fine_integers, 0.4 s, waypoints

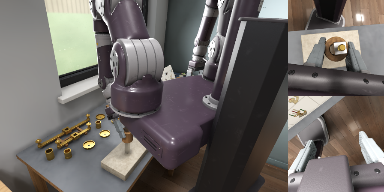R 312 -385 239, 0 0 -100, 0 -100 0, 94. L 215 121 145, -57 -9 -82, -16 99 0, 44. Base. Camera -255 400 582, 72 -54 -44, -58 -81 5
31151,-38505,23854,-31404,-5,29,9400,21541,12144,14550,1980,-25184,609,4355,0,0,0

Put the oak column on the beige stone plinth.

31147,-38535,23837,-31396,-1,40,9400,21534,12137,8154,2004,-25267,639,3372,-12,-1,-1
